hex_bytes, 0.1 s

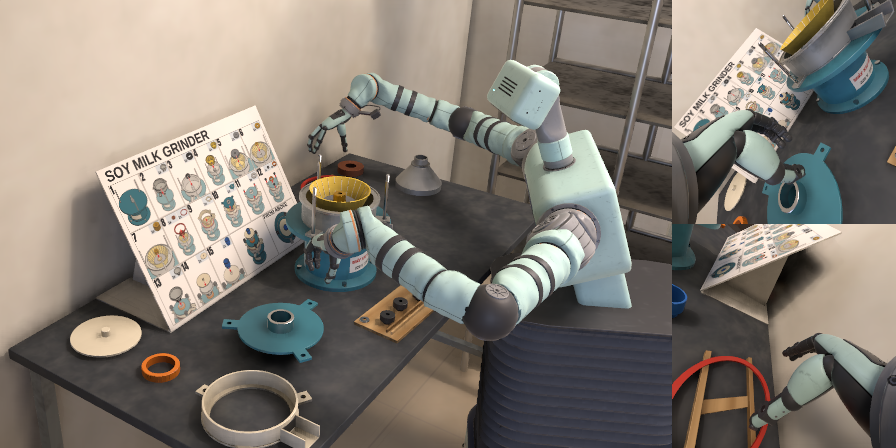R 20 843 2072, -8 100 -5, -92 -9 -38, 81, tips 13 -11 103, 18 85 105, 3 89 105. L 10 828 1381, -10 99 14, 59 17 -79, 34, tips 13 -16 105, 20 -62 105, 6 -63 105. Base. Camera 978, 2 46 89, 100 -5 0

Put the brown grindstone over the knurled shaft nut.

71376688E81C7F588300080080080080080080080080080080080080080080080093D800800800800800800800800800800800800
